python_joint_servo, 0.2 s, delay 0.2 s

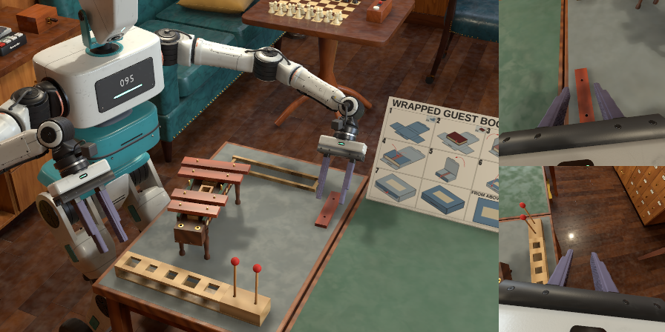R joints 81 74 -56 112 -108 86 40, 533 -391 253, 61 -6 -79, -9 -100 0, 39. L joints 81 37 -91 39 -50 70 -80, 655 262 49, 20 -61 -77, -95 -31 0, 54. Torso joints 294. Base. Camera 1471 -1028 1196, -54 62 -57, 76 65 -1
right.servo_j([1.410, 1.291, -0.980, 1.963, -1.884, 1.495, 0.691])
right.gripper.move(0.039)
left.servo_j([1.413, 0.639, -1.586, 0.675, -0.871, 1.220, -1.405])
left.gripper.move(0.054)
torso.move(0.294)
base.move(0.000, 0.000, 0.000)

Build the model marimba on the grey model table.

left.servo_j([1.400, 0.633, -1.583, 0.667, -0.870, 1.214, -1.415])
